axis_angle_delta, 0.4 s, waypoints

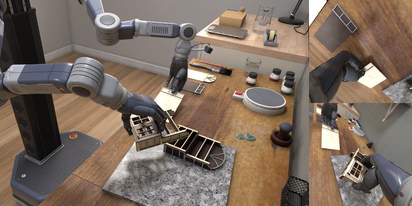R 625 -193 110, 7 14 -99, 65 75 16, 60, tips 15 9 124, 21 84 125, 4 84 126, -12 84 122, -28 83 109. L 583 133 52, 0 -83 -56, 0 -56 83, 0, tips 15 -39 124, 22 -54 126, 4 -54 125, -13 -54 122, -27 -51 109. Camera 891 -687 548, -36 76 -54, 89 46 5

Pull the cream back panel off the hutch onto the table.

right position: 3.4 -1.1 -0.5; rotation: -0.11 0.10 -0.99 17.7; gripper: 4.5; thumb: 0.0 4.2 -0.9; index: 0.1 -2.4 -0.3; middle: 0.1 -1.4 -0.2; ring: 0.0 -0.7 0.0; little: 0.0 -0.4 0.1
left position: 0.0 -0.1 -1.8; rotation: 1.00 -0.01 -0.01 9.6; gripper: 0.0; thumb: 0.0 -1.8 -0.7; index: -0.1 1.2 -0.5; middle: 0.0 0.5 -0.3; ring: 0.1 0.3 -0.1; little: 0.0 -0.1 0.0
